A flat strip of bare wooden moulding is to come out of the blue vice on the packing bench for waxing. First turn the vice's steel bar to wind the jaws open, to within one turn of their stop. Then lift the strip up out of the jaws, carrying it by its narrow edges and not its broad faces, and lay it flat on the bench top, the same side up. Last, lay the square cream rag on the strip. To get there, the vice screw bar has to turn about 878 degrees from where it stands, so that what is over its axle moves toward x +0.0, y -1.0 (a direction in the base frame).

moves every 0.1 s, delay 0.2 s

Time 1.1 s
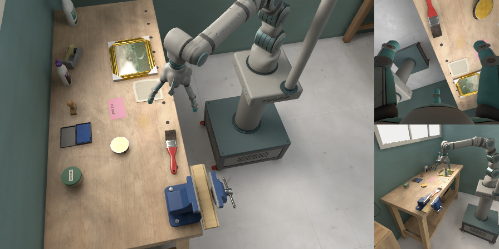C559 R486749442493600499423495564185t500394679i591553679m409553679e575679509

hold
R502500498501500501500
R506501496502499502500
R512503491505497503500
R519505484508496505500
R525508479510495507500
R530509476511493509500
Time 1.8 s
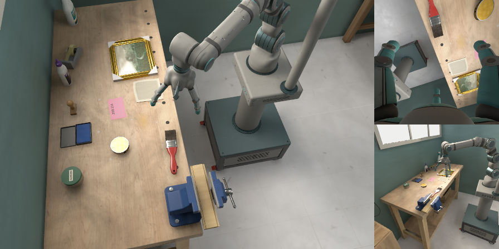C559 R491750438488599506421486560185t500394679i591553679m409553679e578679507

R532510474511491510500
R532509473510491511500
R533510474510491511500
R533510475510490511500
R533509475508489511500
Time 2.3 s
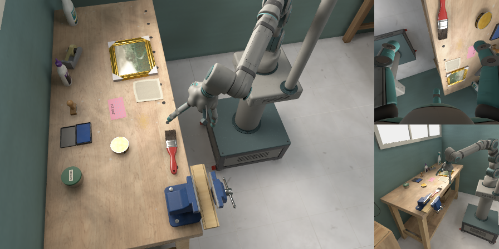C559 R508755424466591523419459542185t500394679i591553679m409553679e586680501

R533509475507488511500
R533509476507488511500
R533510476507488510500
R532511475506487510500
R531512475505487510500
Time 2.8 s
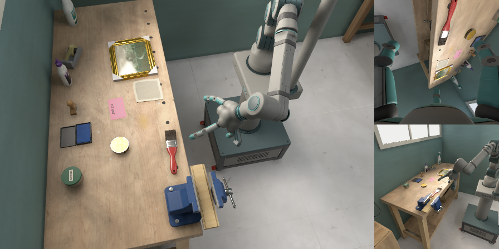C559 R526760410442578526423438516185t500394679i591553679m409553679e595683494

R529513476505487510500
R528514476505486510500
R527516475504485510500
R525518474503485509500
R523520474503485509500
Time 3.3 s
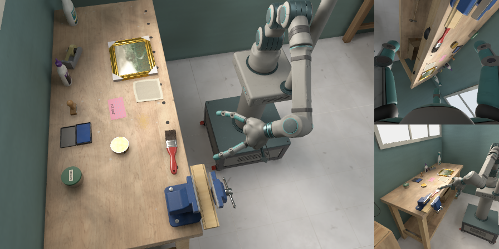C559 R541767396423562515437423490185t500394679i591553679m409553679e603688488

R521521475503485509500
R519524475503484508500
R517525474503484507500
R515527473502484507500
R513528473502483507500
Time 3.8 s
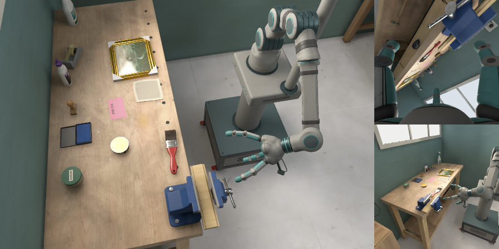C559 R553779380412548494456416468185t500394679i591553679m409553679e609695481

R511531473502483507500
R509532473502483506500
R508530475501484505500
R506526479501486504500
R503519484501489503500
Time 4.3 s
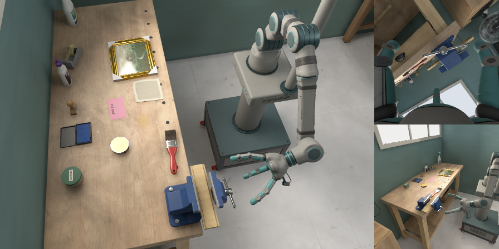C559 R559796364413537469479413455185t500394679i591553679m409553679e610705473

R501512489500493502500
R500506494500496501500
hold
R500499500
hold
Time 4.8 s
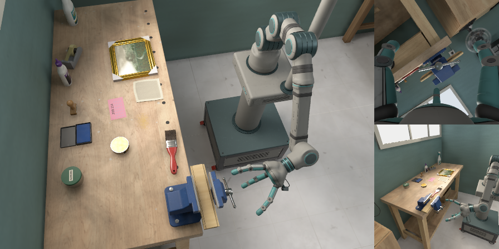C559 R561802359416535459488413452185t500394679i591553679m409553679e609708471

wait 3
R499499500
hold
R499499500
hold
hold
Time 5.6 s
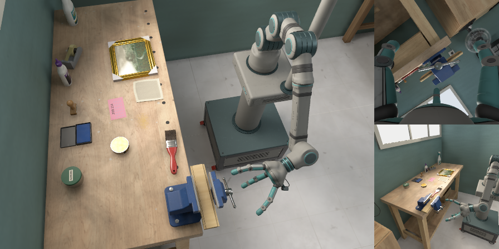C559 R560802359416535459488413452185t500394679i591553679m409553679e609708471

R496503499
R491508497
R485517496
R481526497
R486535500
R493538501
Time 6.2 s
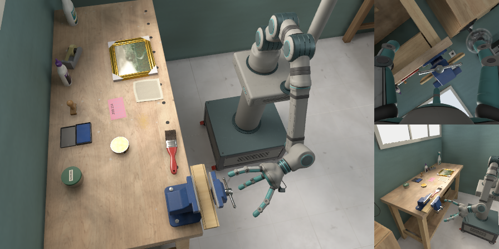C559 R555807357416535459488413452185t500394679i591553679m409553679e606713467

R499538496
R502535488
R506530478
R508525470m509493505
R509513464m514492507
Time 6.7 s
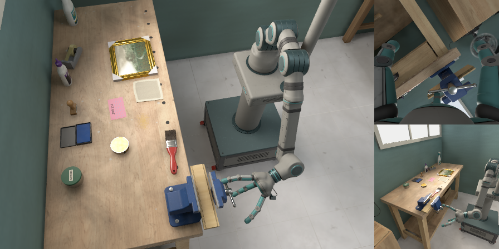C559 R553827354415534460488413452185t500394679i591553679m399559673e606729459

R509501462m518493508
R509488463m520494509
R508477467m520494509
R506467475m517497506
R504461484m512502503
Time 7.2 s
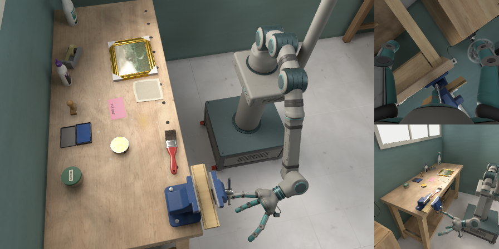C559 R557829336415534460487413453185t500394679i591553679m405547678e609743452

R502459497m505506501
R500459508m499511499
R497464519m494515496
R494472527m488519494
R492483534m482518492
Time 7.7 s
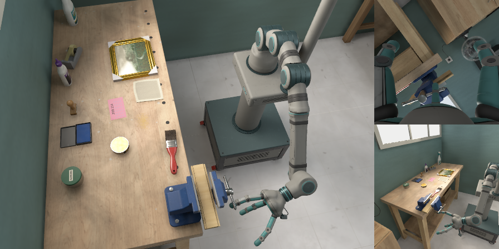C559 R558811334416535459487413453177t500394679i591553679m426540686e608728457

R492493538m477516490
R491507538m473512489e495477513
R492518534m473507489
R494530527m478502491
R496537518m484497494
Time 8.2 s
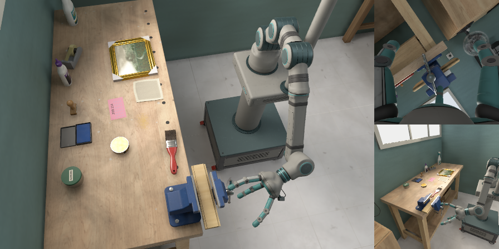C559 R555807352416534458489413451185t500394679i591553679m415563678e606714465

R499540506m491493498
R502540494m497489502
R505535482m505489506
R507529473m511486509
R509518466m518486512
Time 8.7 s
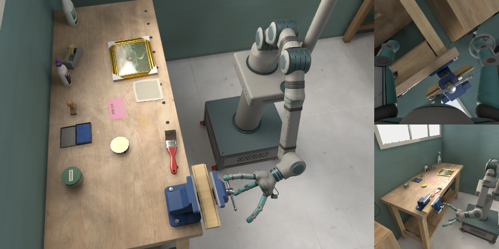C559 R554826354415534459489413451185t500394679i591553679m390565667e607727459

R509506462m523486514
R509492462m526487514
R509482466m527490513
R507472473m525494510
R504465482m519501506
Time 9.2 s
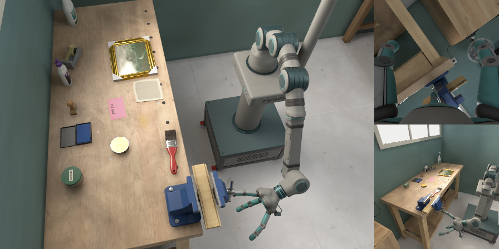C559 R558829337415534460487412453185t500394679i591553679m398544676e609742452

R502461494m511508502
R500460505m503513500
R497464517m496516497
R494470526m489520495
R493480533m483521492
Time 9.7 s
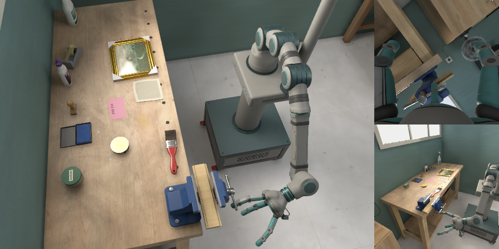C559 R560812333416535459487413453176t500394679i591553679m427537686e609729456

R492491537m477520490
R491504537m473518488
R491516536m471511488
R493528530m475504490
R495535520m481498493
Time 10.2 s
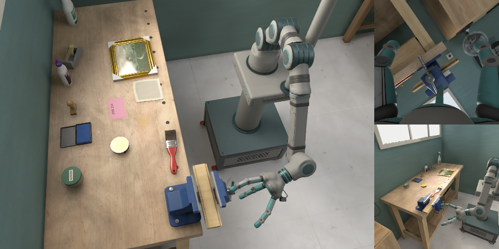C559 R557807351416534458489413451185t500394679i591553679m419564679e607715466

R498538509m488494497
R500537501m495490501
R501529496m501488504
R501519496m507488507
R501510498m510485508
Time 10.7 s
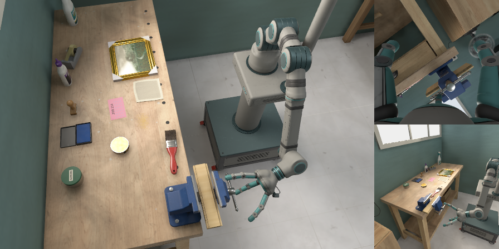C559 R556824356415534459489414451185t500394679i591553679m395567669e607724462

Rm511486508
R500502500m511487508
Rm511490507
Rm511493506
Rm510495504
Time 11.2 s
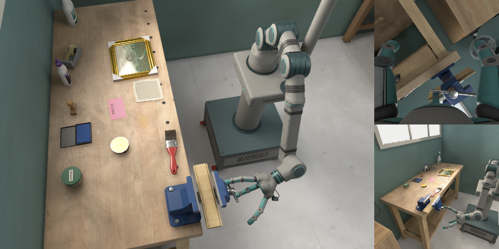C559 R556827355415534459488413452185t500394679i591553679m403552677e607726461

Rm508497503
Rm506498502
Rm505499501
Rm504500501
R501499500t500508500i493496500m500503499
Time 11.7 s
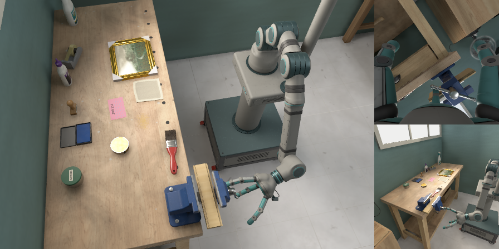C559 R556827355416535459488413452185t500394679i591553679m411549681e607726461

R501497502502501500500t500512500i490494500m498504499
R500494504504502501500t500511500i490494500m497504499
R499489507507505501500t500509500i491495500
R500485511510507501500t500507500i491495500
R501480514512508500500i491495500
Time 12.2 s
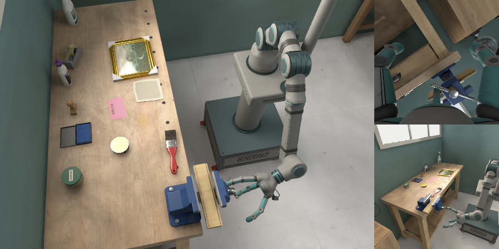C559 R556826357414536463487415448175t500407679i580546679m409553679e608724461

R501478516514508499500t500504500i491495500
R500477517515508498500t500504500i491495500
R500477517516508496500t500505500i491495500
R499477516516508495500t500505500i491495500
R498478516515507494500t500504500i491494500
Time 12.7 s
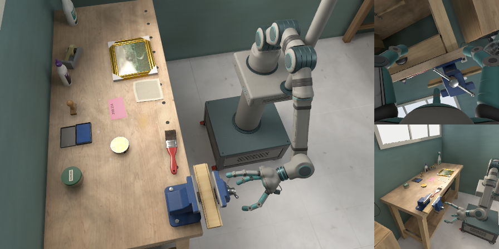C559 R556815366412544485478431431159t500415679i567539679m408553679e611717463

R496479517515505492500t500504500i490494500
R494478516514504490500t500504500i490494500
R492478515514503489500t500505500i490494500
R491479514513502488500t500505500i495498500
R489480513512501487500t500505500i495498500
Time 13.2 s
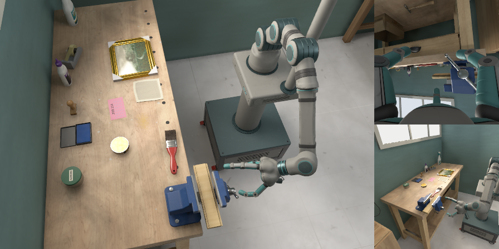C559 R554804376419559507463458417144t500422679i553530679m408553679e609709466

R487481513511500486500t500505500
R486482512509498485500t500505500
R484482511508497485500t500505500
R482483510507496485500t500504500
R481484509506495485500t500504500
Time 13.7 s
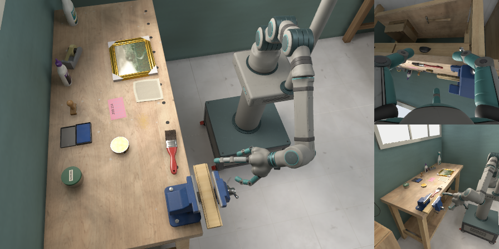C559 R548793383437575519457487411134t500430679i547527679m408553679e602701471

R481484508505494485500t500503500
R480486508503493485500t500503500
R478486506502491485500t500505500
R477488505501490486500t500510500
R477489504499490486500t500506500i499499499m501499500
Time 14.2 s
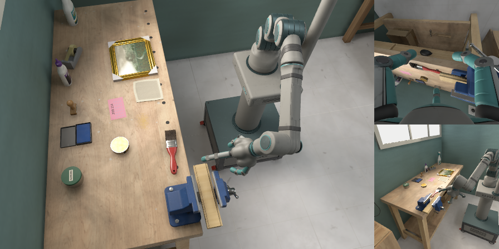C559 R538786388459589520468506405130t500436679i547527679m408553679e593695476

R477490503498490487500t500507499i489493497m515491504
R477492502497489487500t500504500i501500500m506496500
R477494501497489488500t500503500i503501501m507496499
R476495499496488489500m504498497
R477498497494488489500i502501500m506497498
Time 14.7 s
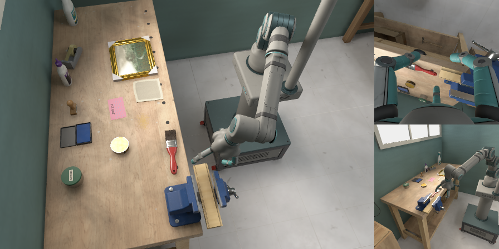C559 R526781390480598510491509401113t500446679i543525678m418547681e583694478

R477502495493488490500m508496499
R479506493493488492500m509495500
R484509492494490494500m510494500
R490511492495493495500m510494500
R495516490497496497500m510494500
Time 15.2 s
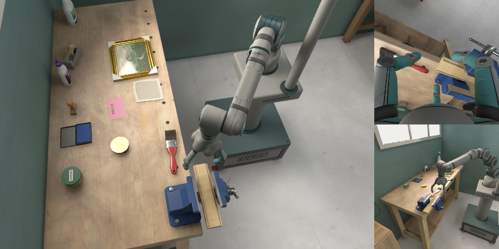C559 R514782386498600497514497401107t500446679i546526679m428542679e573698477

R499517489m510494500
R501516492m510494500
R501510495m510494500
R501505498m510494500
Rt500506498i492496498m507496499
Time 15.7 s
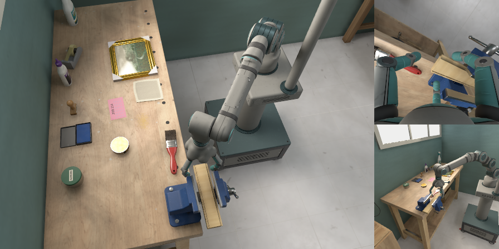C559 R512790381502600493519493402095t500446679i546526679m444533679e571704473

Rt500500499i500501500m501499500
Rt500499500i502501500m503498500
R501500499t500506501i495497501m507496500
R501500498t500511501i490494500m510494500
R501500497t500511500i490494500m510494500
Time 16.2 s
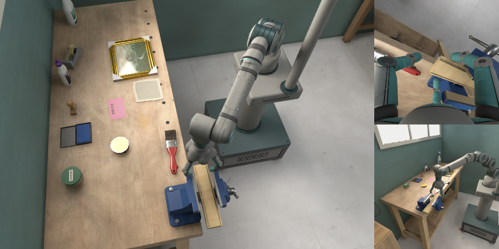C559 R513791381502600493519493402088t500447678i545526678m452528679e571704473

Rt500512500i490494500m510494500
Rt500512500i501500500m500501500
Rt500512500i501501500m499502500
Rt500502500i496499499m504499499
Rt500502497i487494496m513493496
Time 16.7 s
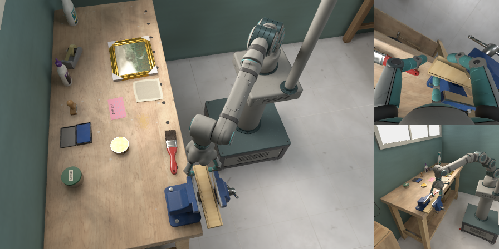C559 R513791380502600493519493402061t500467679i537520679m460522679e571704473

Rt500509494i478488491m522487492
Rt500517491i470484485m531483486
R500498500
R500496500499500500500i470490487
R499493501497500500500t500508496
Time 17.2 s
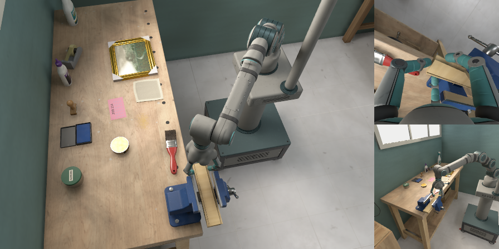C559 R513791380502600493519493402048t500477674i535513677m462516678e571704473

R498489501496500499500
R498486501495500499500i470491486
R499488501495500499500m531489487
R499492501
R499497500498500499500t500507497
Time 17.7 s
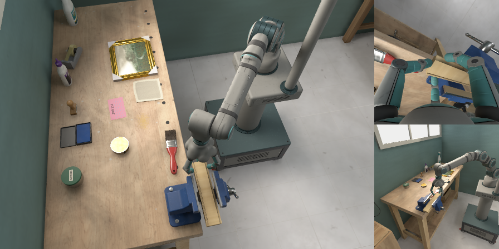C559 R512786380502599487519486403047t500478673i535513678m462516678e571700477

hold
hold
R500493502
R499486504
R498476506i469492485m531490486
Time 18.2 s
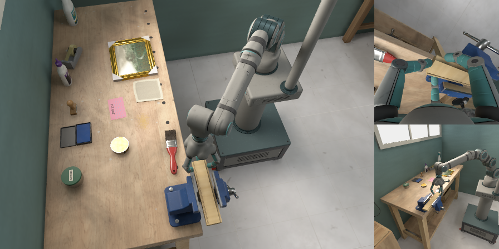C559 R512785380503599485519484403047t500478673i535513678m462516678e571699478

R497470508
R492466513
R486470519500500500500t500506497
R476480527
R468494534
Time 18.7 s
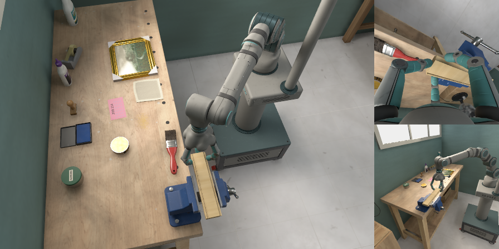C559 R509770386503599484519484403047t500478673i535513678m461516678e571694483

R464501537t500506498i469493485m532490486
R464502537
R464502537
R463502536i468493485
R463503536
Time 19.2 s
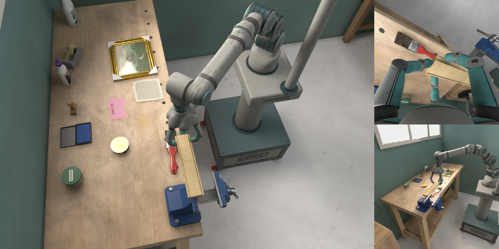C559 R491768405503599484519484403047t500478673i534513678m461516678e565691491

R464505536
R466509535
R468513533m532491486
R470519530
R473524527
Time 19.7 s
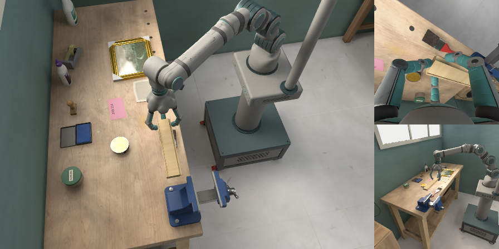C559 R471772425504599484519484403047t500478673i534513678m461516678e556693496

R477529523501500501500
R479530521m533491486
R480532520
R481533519t500505498
R481531519
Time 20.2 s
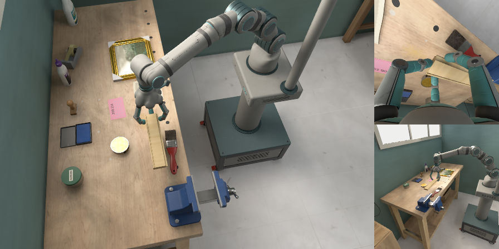C559 R457787439503599485519485403047t500478673i534513678m461516678e548699498

R483530517501500500500
R489525511504500501500
R495519505505500502500
R498513501505500502500i467493485
R500508499504501501500
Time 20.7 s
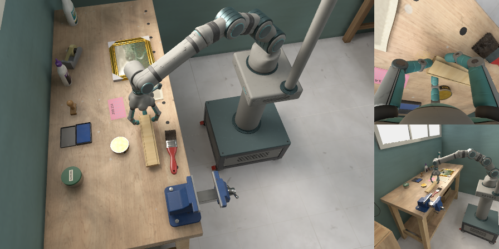C559 R449803447503599490520489403047t500478673i534513678m461516678e541706497

R501504499i468494485
R500501500501500501500
Rm532492486
hold
hold
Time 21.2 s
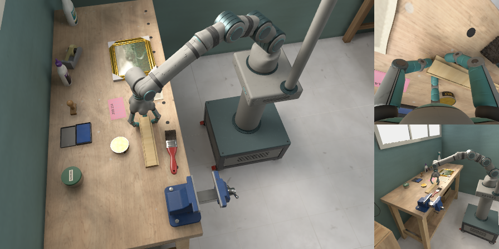C559 R449807448501600495519494402048t500477674i534513678m461516678e541707496

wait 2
R501500501
hold
Rm533492486
R500500500
hold
Rt500503499i484495494m517495495
R500499500t500501500i499500500m501500500
R500498500t500498500i502501500m498501500
R500496500t500496500i503503500m497502500
R500493500t500483502i507507500m493507500
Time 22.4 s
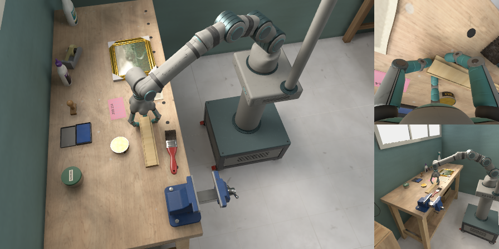C559 R449807448501600495519495402050t500476675i536513678m460516679e541707496

R500490501t500479503i510512500m491511500
R501487503500497501500t500482503i506508501m495508500
R501483505501494504500t500490502i502505501m502503500
R501482507501491506500t500495501m505499500
R501483508501488507500i499501500
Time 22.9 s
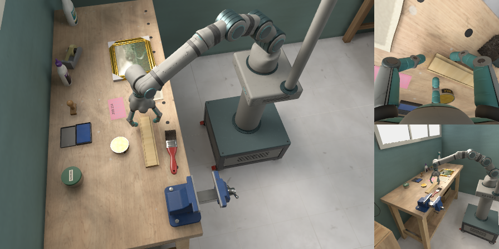C559 R449801449499600495522495403081t500454678i545524679m452526679e544703497

R501485509502486509500i499500500
R502487510503485509500t500499500
R502489512503485509500
R502490514503486509500
R502492515504486509500
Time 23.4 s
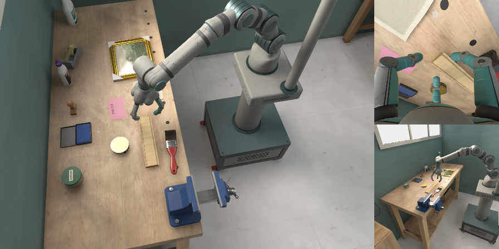C559 R449793454485599496546504411080t500451679i544525679m457525679e553693503

R502494516505486509500
R502497516505486508500
R502498517505486508500
R502500518506487509500
R501500517506487509500
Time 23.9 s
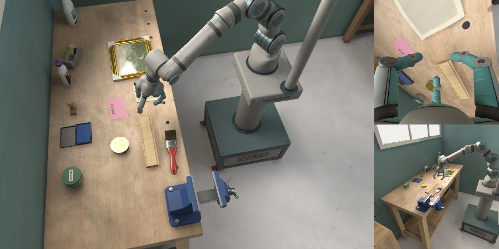C559 R450790463470595498567520428080t500450679i543525679m457525679e563685510

R501502517507487508500e512489510
R502501517507487509500
R502502517508487509500
R501502517508487508500
R502502517508488508500
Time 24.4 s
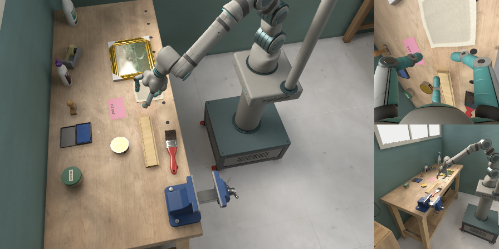C559 R450790472454589499578540452080t500450679i543525679m457525679e570680516

R502501517508488509500
R502502517509488509500
R501502517510488508500
R501502515509490508500
R501502513507491507500
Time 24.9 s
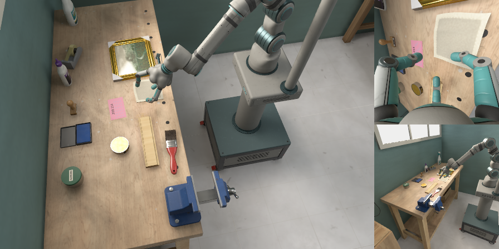C559 R450791482441581501579558480080t500450679i543525679m457525679e577679522

R502501510506493505500
R501500507504496504500
R500500503502498502500
hold
hold
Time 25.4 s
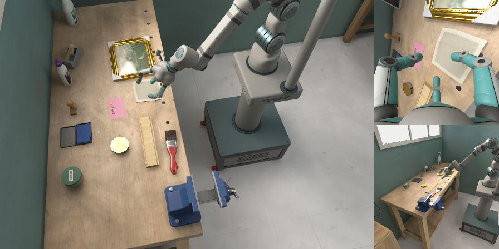C559 R451792488433574502574567497080t500450679i543525679m457525679e580680526

R500501501t500505500i495498500m504498500
R500502501
R500504500i495498500m504498500
R500506500t500504500i495497500m504498500
R500508500t500504500i495497500m504498500
